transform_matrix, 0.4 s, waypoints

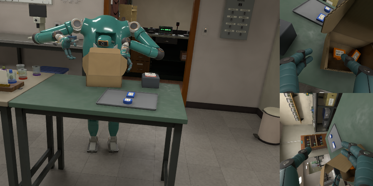R 566 -202 1047, 78 55 -31, -25 -20 -95, 78, tips 0 -48 146, 12 47 147, -12 47 147. L 472 124 928, 70 -13 -70, 7 -97 24, 74, tips 0 47 146, 12 -44 147, -12 -44 147. Base. Camera 2216 6 1334, -94 14 -32, 12 99 7
right matrix: 0.581 -0.245 0.776 0.566 -0.814 -0.196 0.547 -0.202 0.018 -0.949 -0.313 1.047; gripper: 0.078; thumb: 0.000 -0.048 0.146; index: 0.012 0.047 0.147; middle: -0.012 0.047 0.147
left matrix: 0.710 0.069 0.701 0.472 0.218 -0.968 -0.125 0.124 0.670 0.242 -0.702 0.928; gripper: 0.074; thumb: 0.000 0.047 0.146; index: 0.012 -0.044 0.147; middle: -0.012 -0.044 0.147
base: 0.000 0.000 0.000

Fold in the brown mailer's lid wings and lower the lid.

right matrix: 0.544 -0.251 0.801 0.560 -0.839 -0.164 0.519 -0.168 0.001 -0.954 -0.300 1.032
left matrix: 0.745 0.112 0.658 0.484 0.458 -0.803 -0.382 0.152 0.485 0.586 -0.649 0.986; gripper: 0.078; thumb: 0.000 0.048 0.146; index: 0.012 -0.047 0.146; middle: -0.012 -0.047 0.146
